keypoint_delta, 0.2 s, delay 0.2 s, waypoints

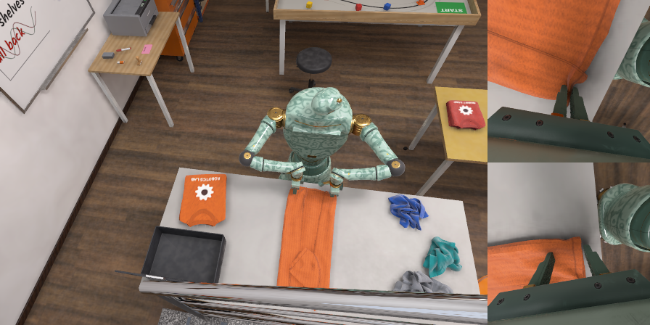R 163 1743 889, -1 100 -7, 19 7 98, 56. L 380 1746 838, 0 100 -7, 17 7 98, 8. Base. Camera 1766, -8 85 53, 100 9 0

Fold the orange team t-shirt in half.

R501511500500499499500500499 L500500500500500496501500505 B500500500
